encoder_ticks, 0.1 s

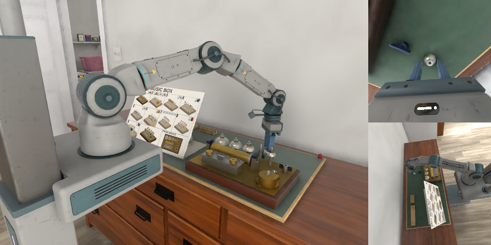R joints 15 71 -19 54 21 57 18, 687 -266 44, 0 0 -100, 78 63 0, 38. Torso joints 611. Base. Camera -273 -589 462, 72 62 -31, 65 -76 0
2215,2858,1832,2668,2292,2696,2252,38,611,0,0,2048

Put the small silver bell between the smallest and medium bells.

2216,2864,1833,2666,2293,2691,2252,38,611,0,0,2048
